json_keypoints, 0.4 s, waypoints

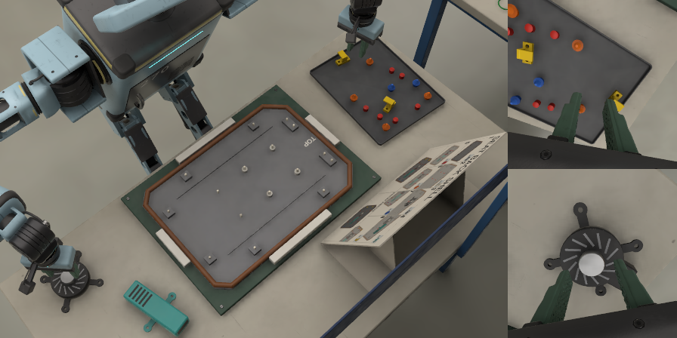R 340 -532 58, 0 1 -100, -72 -69 -1, 52. L 391 422 138, 1 0 -100, -98 -18 -1, 28. Base. Camera 1037 -492 1438, -38 31 -87, 67 74 -3
{"right": {"points": [339.6, -532.8, 177.6, 366.2, -507.2, 57.8, 314.1, -557.1, 57.4]}, "left": {"points": [390.5, 421.1, 258.3, 368.0, 417.3, 138.1, 414.9, 425.9, 138.5]}, "base": [0.0, 0.0, 0.000]}

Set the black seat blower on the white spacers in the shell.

{"right": {"points": [340.2, -530.7, 154.7, 366.7, -506.4, 34.7, 314.2, -555.9, 34.7]}, "left": {"points": [390.3, 421.3, 257.7, 367.6, 417.9, 137.5, 414.5, 426.6, 137.8]}, "base": [0.0, 0.1, 0.000]}
